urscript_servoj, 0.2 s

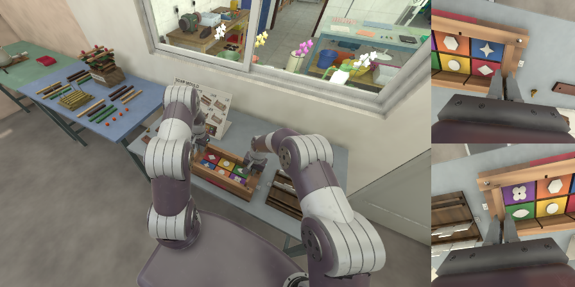R joints -34 43 26 75 0 37 34, 441 71 111, 0 0 -100, 0 100 0, 11. L joints 24 34 33 82 0 31 -25, 442 363 110, -1 0 -100, 1 100 0, 11. Torso joints 824. Base. Camera 10 38 836, 55 29 -78, 47 -88 0
servoj([-0.5973, 0.7487, 0.4459, 1.3057, 0.0054, 0.6373, 0.5935]) # right
rq_move(225) # right
servoj([0.4271, 0.6012, 0.5740, 1.4272, 0.0036, 0.5437, -0.4354]) # left
rq_move(225) # left
set_torso([0.824])
set_base([0.000, 0.000, 0.0000])

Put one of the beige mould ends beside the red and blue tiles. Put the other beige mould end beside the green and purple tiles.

servoj([-0.5979, 0.7665, 0.4485, 1.2950, 0.0058, 0.6275, 0.5935]) # right
rq_move(255) # right
servoj([0.4279, 0.6151, 0.5789, 1.4209, 0.0038, 0.5314, -0.4364]) # left
rq_move(255) # left
